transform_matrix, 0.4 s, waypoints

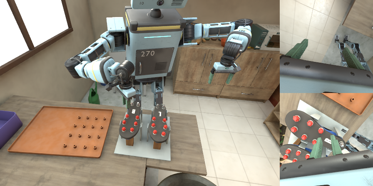R 436 -248 214, -1 -2 -100, -92 -39 1, 25. L 377 330 248, -1 1 -100, -20 -98 0, 100. Base. Camera 1040 -307 768, -77 17 -62, 20 98 1
right matrix: 0.389 -0.921 -0.007 0.436 -0.921 -0.389 -0.017 -0.248 0.013 0.013 -1.000 0.214; gripper: 0.025
left matrix: 0.979 -0.203 -0.005 0.377 -0.203 -0.979 0.005 0.330 -0.006 -0.004 -1.000 0.248; gripper: 0.100
base: 0.000 0.000 0.000

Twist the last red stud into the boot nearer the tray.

right matrix: 0.389 -0.921 -0.012 0.388 -0.921 -0.389 -0.017 -0.249 0.011 0.017 -1.000 0.263
left matrix: 0.979 -0.203 -0.004 0.377 -0.203 -0.979 0.005 0.330 -0.005 -0.004 -1.000 0.248
